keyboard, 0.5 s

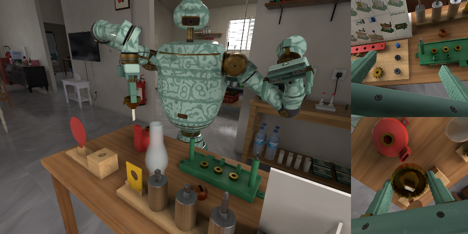R -156 160 636, 1 100 -1, 34 -1 -94, 58. L 342 112 540, -36 64 -68, -64 36 68, 110. Base. Camera 1196, 1 35 94, 100 -2 0

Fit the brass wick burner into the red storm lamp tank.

R> d39 f10 w55 q49 x10
